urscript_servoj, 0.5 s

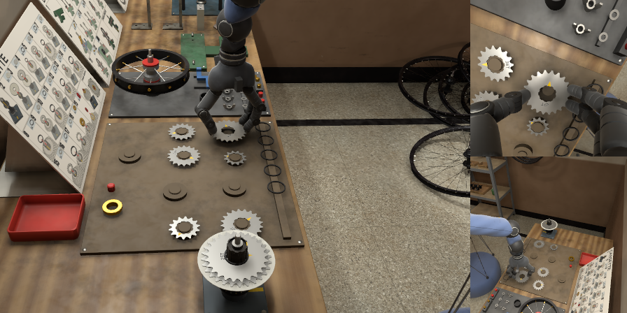R joints 18 119 -40 113 -61 17 -54, 416 -783 38, 1 0 -100, -92 39 -1, 64, tips 0 -44 172, 15 43 174, -15 43 174. Torso joints 585. Base. Camera 1137 -88 728, -58 -53 -62, -70 71 4
servoj([0.3161, 2.0736, -0.6993, 1.9735, -1.0668, 0.3013, -0.9349])
rq_move(147)
set_thumb([0.000, -0.044, 0.172])
set_index([0.015, 0.043, 0.174])
set_middle([-0.015, 0.043, 0.174])
set_torso([0.585])
set_base([0.000, 0.000, 0.0000])

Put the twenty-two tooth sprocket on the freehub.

servoj([0.1808, 2.0175, -0.3485, 2.0001, -1.2466, 0.3256, -0.4499])
rq_move(172)
set_thumb([0.000, -0.035, 0.170])
set_index([0.015, 0.037, 0.173])
set_middle([-0.015, 0.037, 0.173])
set_base([0.000, 0.000, 0.0002])
